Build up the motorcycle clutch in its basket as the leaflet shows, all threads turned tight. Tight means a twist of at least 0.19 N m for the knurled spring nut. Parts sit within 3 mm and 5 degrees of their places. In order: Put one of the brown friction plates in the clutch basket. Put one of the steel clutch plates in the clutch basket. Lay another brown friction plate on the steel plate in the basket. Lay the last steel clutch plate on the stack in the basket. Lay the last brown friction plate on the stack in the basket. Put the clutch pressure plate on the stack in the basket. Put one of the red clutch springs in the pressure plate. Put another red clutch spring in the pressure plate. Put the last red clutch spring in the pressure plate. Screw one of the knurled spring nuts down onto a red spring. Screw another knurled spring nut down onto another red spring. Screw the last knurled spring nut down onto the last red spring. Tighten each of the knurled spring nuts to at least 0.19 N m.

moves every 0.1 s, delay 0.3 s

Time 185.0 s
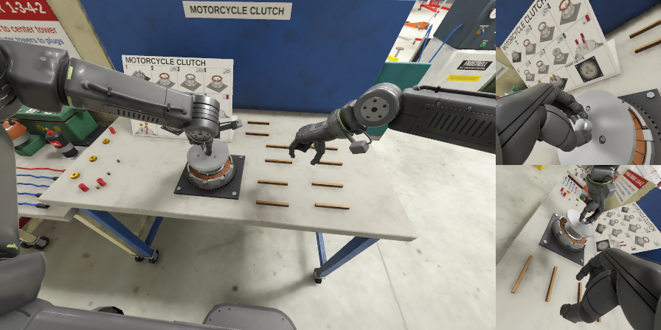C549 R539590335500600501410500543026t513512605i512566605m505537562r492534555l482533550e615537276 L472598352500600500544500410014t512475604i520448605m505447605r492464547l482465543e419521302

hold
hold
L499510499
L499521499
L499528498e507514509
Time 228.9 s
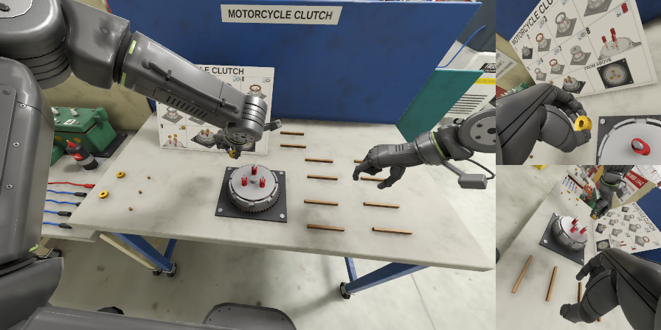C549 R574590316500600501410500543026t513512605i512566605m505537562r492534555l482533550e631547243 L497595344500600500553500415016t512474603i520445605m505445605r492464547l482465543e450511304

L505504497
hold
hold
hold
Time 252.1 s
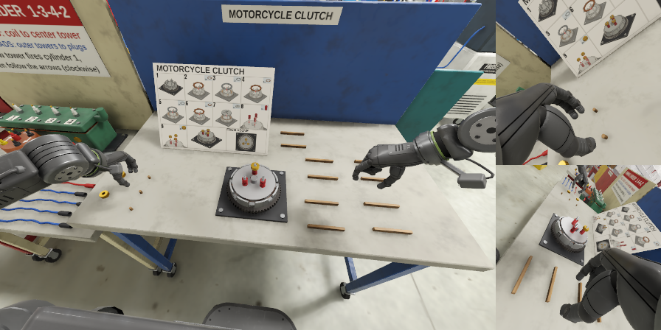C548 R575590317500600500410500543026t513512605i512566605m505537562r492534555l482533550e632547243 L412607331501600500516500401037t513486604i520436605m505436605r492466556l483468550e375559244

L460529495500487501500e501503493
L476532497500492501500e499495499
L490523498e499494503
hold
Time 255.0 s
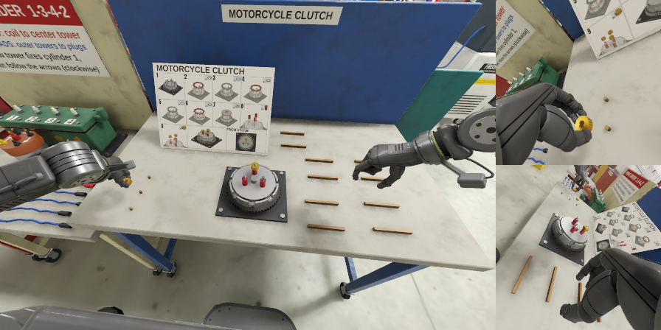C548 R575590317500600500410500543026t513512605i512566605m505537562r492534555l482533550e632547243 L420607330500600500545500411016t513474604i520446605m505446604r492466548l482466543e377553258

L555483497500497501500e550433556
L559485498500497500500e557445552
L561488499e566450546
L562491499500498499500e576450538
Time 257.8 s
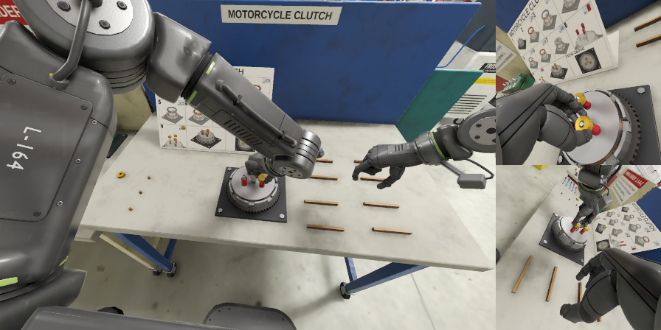C549 R574590316500600500410500543026t513512605i512566605m505537562r492534555l482533550e631547243 L513602328500600500556500417016t514475604i521446605m505446605r491464547l482465542e465514304

L498501499500541500500
L498501498500555500500e451506509
L498501499500559500500e435523516
L498501500500560499500
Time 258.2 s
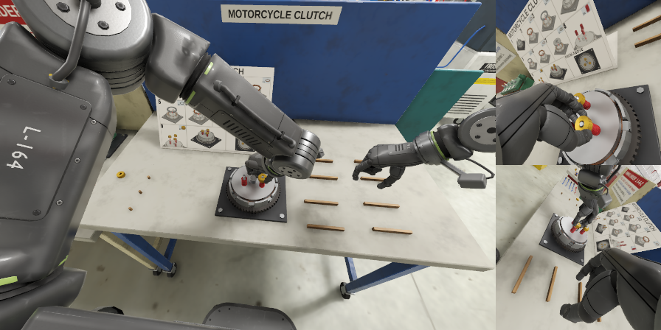C548 R574590316500600500410500543026t513512605i512566605m505537562r492534555l482533550e631547243 L513602329500600500545500411016t513475604i520446605m504446605r491464547l482465542e462511304

L498500499500560499500
L498500499500560500500t501479492e455505495
L498501499500558500500e462507495
L498501499500553499500e470509497
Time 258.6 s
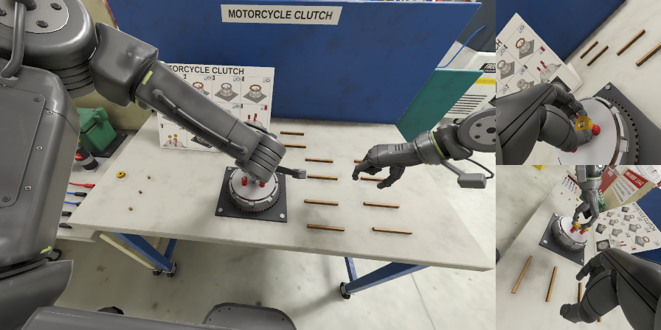C549 R575590316500600500410500543026t513512605i512566605m505537562r492534555l482533550e631547243 L513602329500600500474500403016t514475604i520446605m504447605r491464547l482465542e440517307

L498501499500546499500e482508499
L498501499500542499500e482518503
L499501500501542499500i497512496m500511495e476545510
L499500500500544499500e474565513
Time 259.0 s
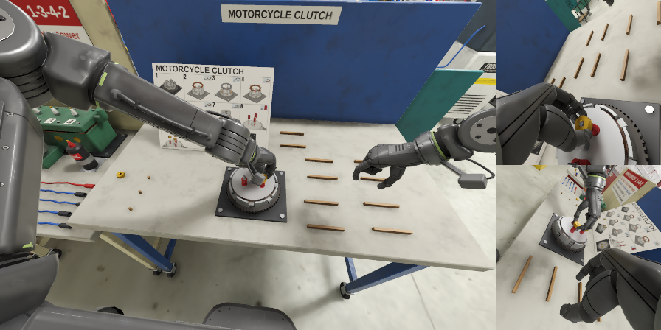C549 R575590316500600500410499543026t513512605i512566605m505537562r492534555l482533550e631547243 L512602328499600499418499443016t514474604i521446605m504446605r491464547l482465542e429519305

L498501500499548499500
L498501500499553499500
L499501499499557499500t501478492i499513496
L499501499499559499500i499514496e534528514
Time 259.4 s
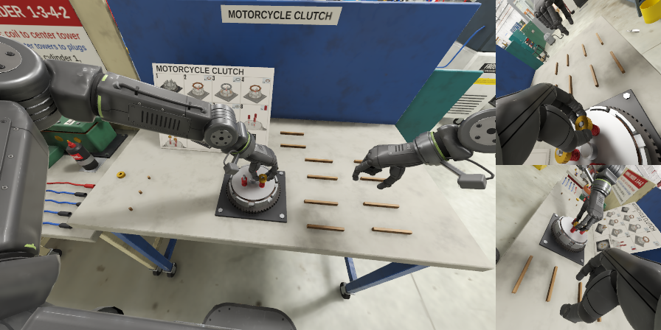C548 R575590316500600500410500543026t513512605i512566605m505537562r492534555l482533550e631547243 L513602329499600501400499492016t514474604i519445605m504446605r491464547l482465542e422537309

L499501499499560499500e544511513
L499501499499560499500t500478492e553492511
L499501499500550499500e550476506
L499500499500531500500t501480492i498511496m501510496
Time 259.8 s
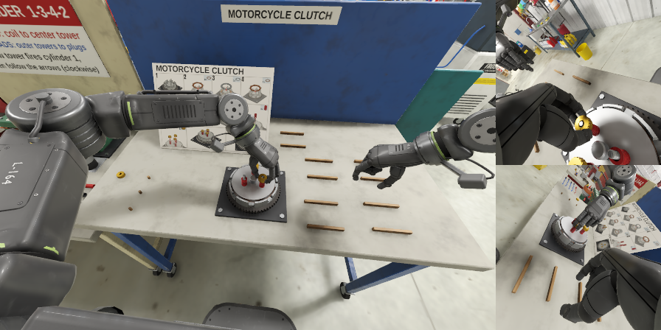C549 R575590316500600500410500543026t513512605i512566605m505537562r492534555l482533550e631547243 L513602329499600500419499559016t514474604i520446605m504446605r491464547l482465542e432548314

hold
Lt501480493m500509497
Lt502481493i498510497
hold
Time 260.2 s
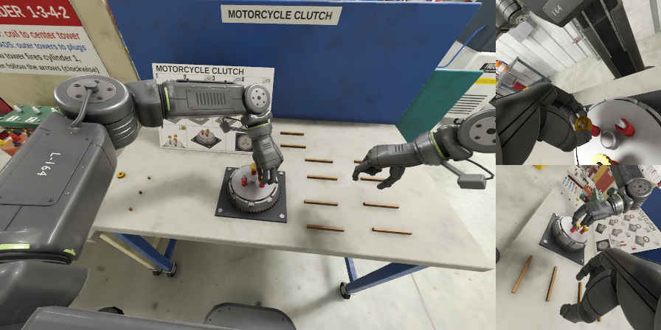C549 R574590316500600500410500543026t513512605i512566605m505537562r492534555l482533550e631547243 L513602329500600500461500592016t513475604i520446605m505446605r491464547l482465542e444542315

L498501499500499500500t501489497i499506498m500505498
L499501499500498500500t500499500i500501500m501501500
L499501499500495500500t500501500i500499500m500499500
L499501499500492500500t500501500i500498500m500498500
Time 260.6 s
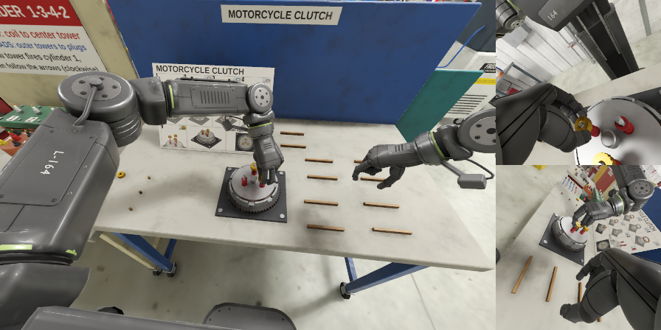C549 R574590316500600500410500543026t513512605i512566605m505537562r492534555l482533550e631547243 L513602329500600500462500593016t512475604i520446605m505446605r491464547l482465542e445542315

L499502499500482500500t501501500i500498500m500498500e487496498
L499501499501466500500t501502500i500497500m500497500
L498499498501451500500t501504500i500497500m500497500e463484491
L498499498501443499500m500498500
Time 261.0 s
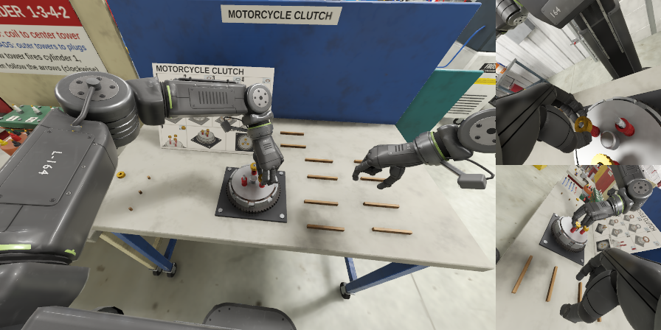C549 R574590316500600500410500543026t513512605i512566605m505537562r492534555l482533550e631547243 L513602329499600500455500589020t512477604i520444605m505444605r491464547l482465542e442542315

L498499499500441499500r500500501l500500502
L499499499500441498500m500499500r500502505l500501503
L500498499500444498500r500501504l501502505e497451482
L501498498500452498500i500499500r500501506l500501503
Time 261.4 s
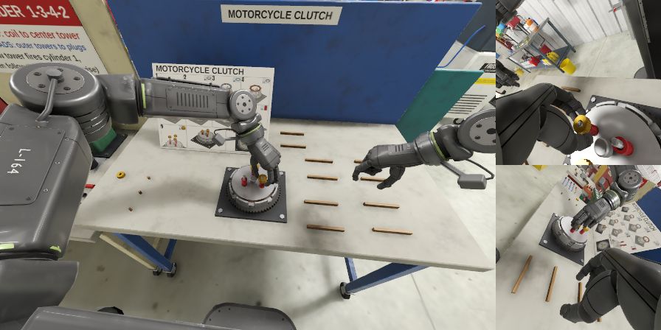C549 R575590316500600500410500543026t513512605i512566605m505537562r492534555l482533550e631547243 L513603329498600501412498548027t513480604i520441605m505441605r491464547l482465542e429535311

L501498497500459499500r500501504l501502503
L499498499500470499500r500501504l501501502e552442475
L498497500500483500500r500500502l501501502e529471485
Le498500500
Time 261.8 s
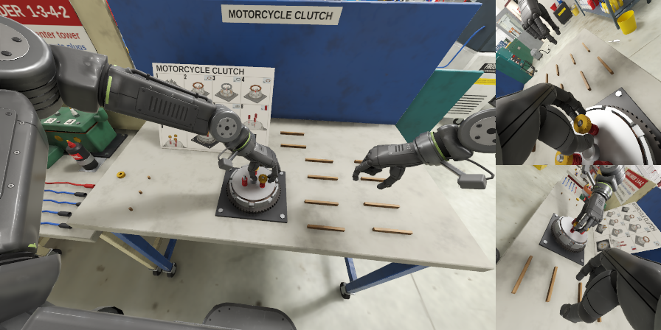C549 R575590316500600500410500543026t513512605i512566605m505537562r492534555l482533550e631547243 L513603329500600500401500484028t513481604i520441605m505440605r491466552l482466547e436514304

L498500499l500500501e477520511
Ll500500501e465534516
Le460544517
Le461551515
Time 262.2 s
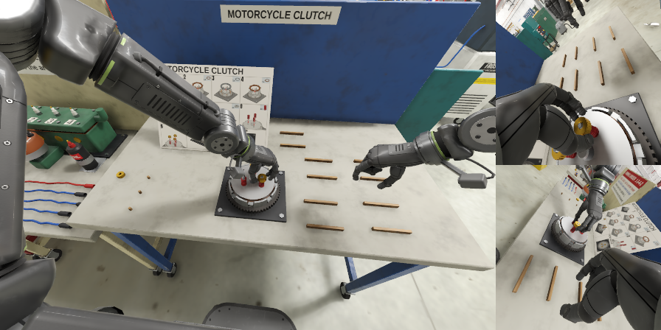C548 R574590317500600500410499543026t513512605i512566605m505537562r492534555l482533550e631547243 L512602329500600500407499464028t513481604i520440605m505440605r491466555l482468549e439508301

Le466555513
L498500499500492500500e473554510
L497500500500474500500e486542508
L498500500501459500500
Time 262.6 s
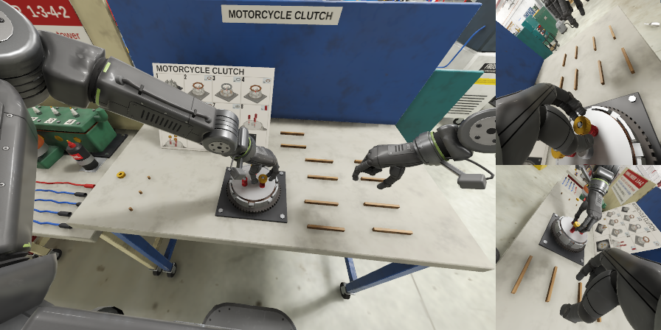C549 R575590316500600500410500543026t513512605i512566605m505537562r492534555l482533550e631547243 L513602328499600500407499464028t513481604i520440605m505440605r491466555l482468550e426525307

L500498500502466499500
hold
L500499499500495499500
hold
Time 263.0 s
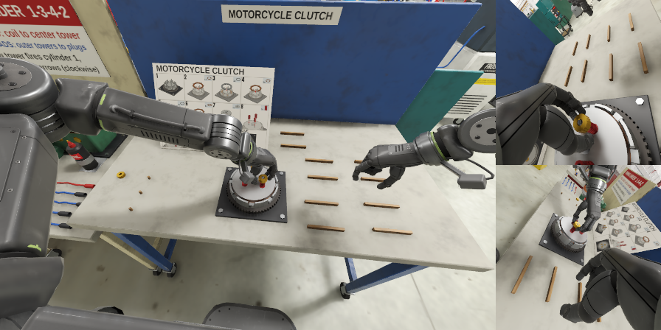C549 R575590316500600500410500543026t513512605i512566605m505537562r492534555l482533550e631547243 L512603328499600499423499436028t513481604i520440605m505440605r491466555l482468550e423537309

hold
hold
hold
L512499494
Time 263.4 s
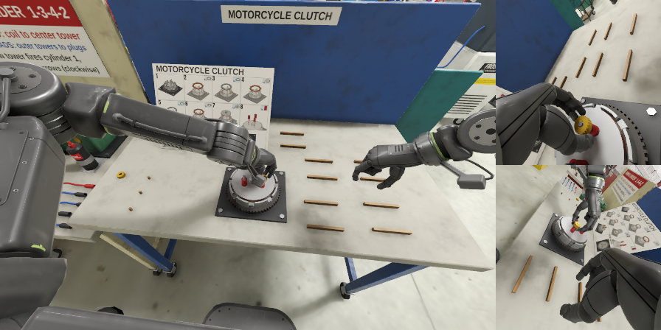C549 R575590316500600500410500543026t513512605i512566605m505537562r492534555l482533550e631547243 L513603329500600500430500429028t513481604i520440605m505440605r491466555l482468550e423537309

L522499492
L512499505
L492499520
L472500522e477499491
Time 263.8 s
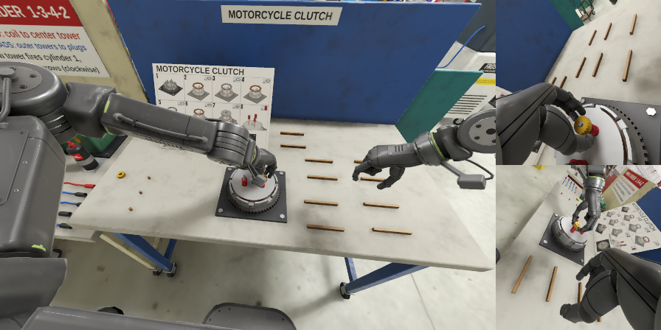C549 R575590316500600500410500543026t513512605i512566605m505537562r492534555l482533550e631547243 L515603328500600500429500429028t513481604i520440605m505440605r491466555l482468550e427537311

L464500513t494497500
L473500495
L490500476t497496500
L512499467t499499500
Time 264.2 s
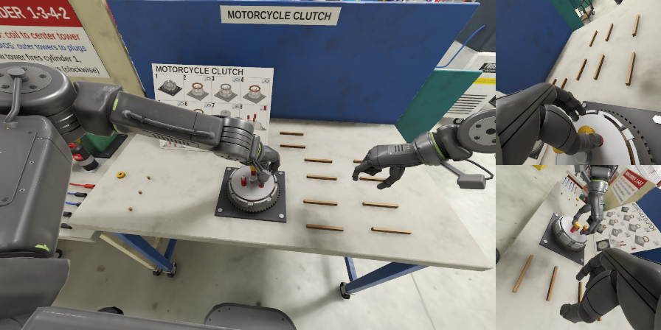C548 R574590317500600501410499543026t513512605i512566605m505537562r492534555l482533550e631547244 L512602333500600500430500429034t518487605i520440605m505440605r491466555l482468550e421537309

L527499470
L532500484i500509499e533497512
L526500502i500506499m501507499e527497509
L507499522i500502500e508500503
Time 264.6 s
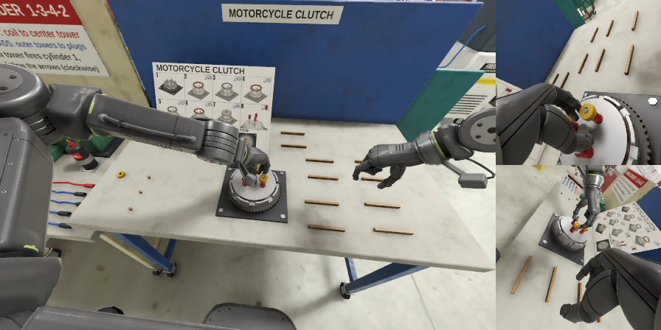C549 R575590316500600500410500543026t513512605i512566605m505537562r492534555l482533550e632547242 L511602326500600500430500429033t512481605i520432606m504438606r491466555l482468550e423537308

L487500532e490502497
L471500526i500499500
L464500513m500499500
L473500494t491492499
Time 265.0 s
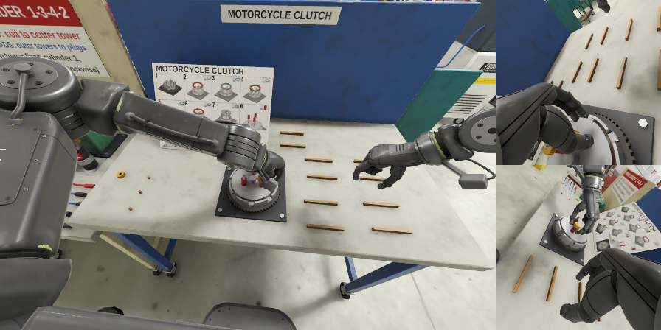C548 R574590316500600501410499543026t513512605i512566605m505537562r492534555l482533550e631547243 L517602329500600499429499429027t513481605i520441605m505441605r491466555l482468550e427536311

L490500475t497497499
L512499467t500499500
L528499470i500501500e528498511
L533500484i501510500e534499513
